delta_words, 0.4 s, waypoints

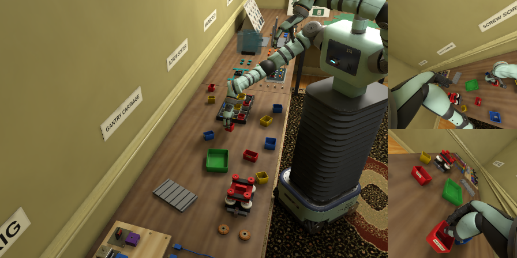R 135 913 1253, 0 100 0, -49 -1 -87, 0, tips 13 34 104, 20 45 105, 6 44 105. L 355 471 1223, 1 100 0, 89 0 45, 81, tips 13 10 103, 18 -89 104, 3 -90 105. Base. Camera 985, -3 59 81, 100 4 0

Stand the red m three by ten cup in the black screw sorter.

R right 22 up 29 away 33 ccw 20t501510496i499496498m499496498 L right 0 tipaway 0 B500500500
